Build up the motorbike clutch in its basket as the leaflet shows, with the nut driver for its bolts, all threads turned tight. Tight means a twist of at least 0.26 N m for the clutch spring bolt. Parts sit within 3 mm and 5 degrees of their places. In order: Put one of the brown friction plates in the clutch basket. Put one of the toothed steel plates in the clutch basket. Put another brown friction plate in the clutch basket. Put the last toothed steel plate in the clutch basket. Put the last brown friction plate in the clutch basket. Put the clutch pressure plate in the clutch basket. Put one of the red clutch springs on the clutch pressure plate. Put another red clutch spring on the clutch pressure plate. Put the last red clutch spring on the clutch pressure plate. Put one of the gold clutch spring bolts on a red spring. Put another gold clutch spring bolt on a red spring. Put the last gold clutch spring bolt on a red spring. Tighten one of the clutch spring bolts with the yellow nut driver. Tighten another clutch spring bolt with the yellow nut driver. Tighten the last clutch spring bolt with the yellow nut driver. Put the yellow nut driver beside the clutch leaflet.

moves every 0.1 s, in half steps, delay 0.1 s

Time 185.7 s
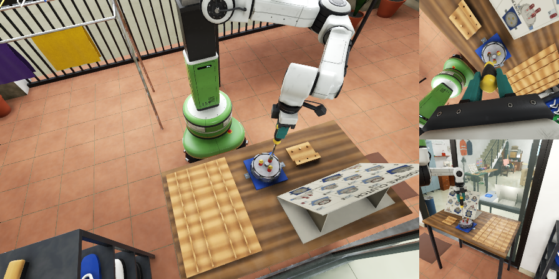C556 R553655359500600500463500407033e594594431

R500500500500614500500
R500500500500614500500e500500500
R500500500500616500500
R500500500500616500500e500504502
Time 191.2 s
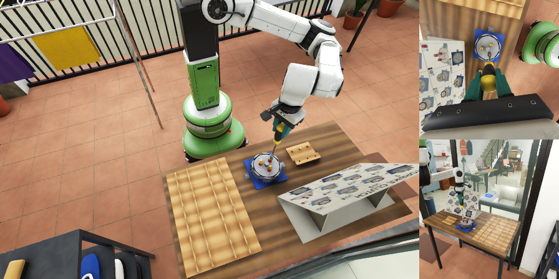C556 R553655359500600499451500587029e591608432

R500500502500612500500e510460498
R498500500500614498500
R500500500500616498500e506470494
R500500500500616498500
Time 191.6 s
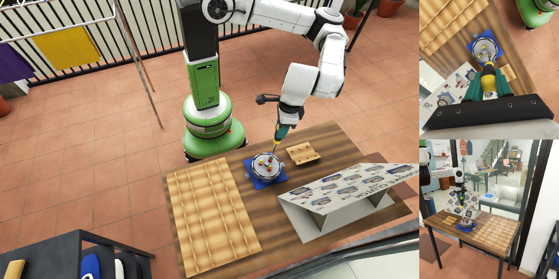C556 R553655359499600500521501598029e593602432

R502500502500614498500e504474496
R500500500500616498500
R500500500500616498500e504476496
R500500500500616498500
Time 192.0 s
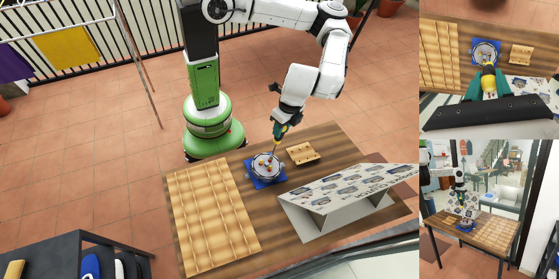C556 R553655359499600501592500539029e594596431

R502500500500614500500
R502500500500614500500
R500500500498616498500
R500500500498616498500e500500500
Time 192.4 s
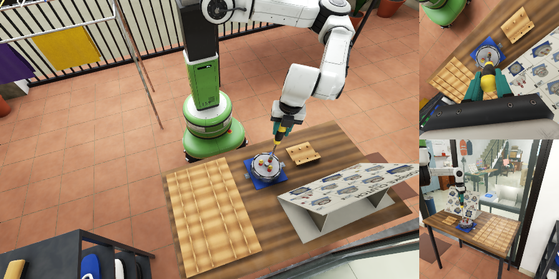C556 R553655359500600501591501457029e594593431

R500500500498614500500
R500500500498614500500e500504504
R500500500498616500500
R500500498500616500500
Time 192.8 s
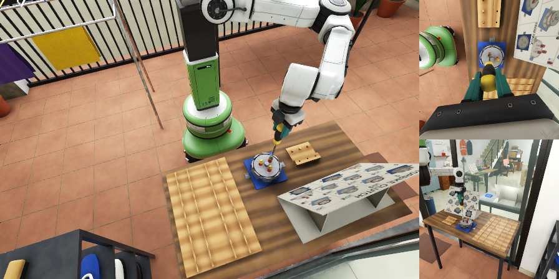C556 R553655359500600501528500404029e594593431

R500500498500614500500e500508502
R498500500498614500500
R498500500498616500500e500506504
R500500500500616502500
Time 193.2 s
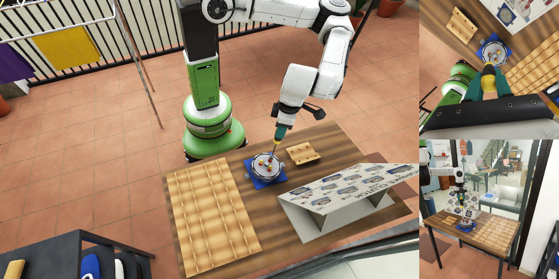C556 R553655359501600500447501415029e594594431

R500500500500616502500e500500502
R500500500500614500500
R498500500500614500500
R500500500500594500500e498512502
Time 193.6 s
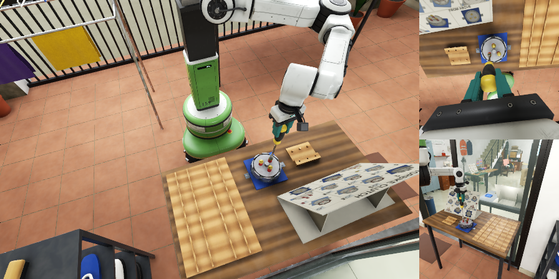C556 R553655359501600500402500482029e594593431

R500500500500550500500
hold
R500500502500502500500
hold
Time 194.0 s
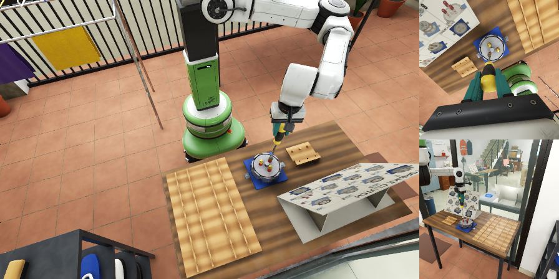C556 R553655359500600499400500505029e594595431

hold
R500500500502500500515
hold
hold
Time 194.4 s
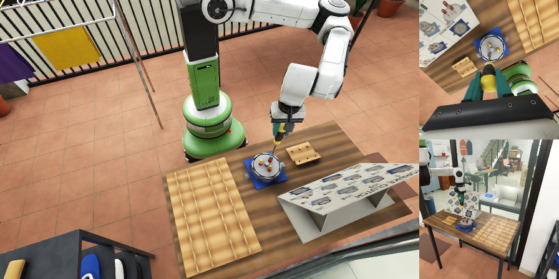C556 R553655359500600500400500505029e594595431

hold
hold
hold
R500500500500494500500
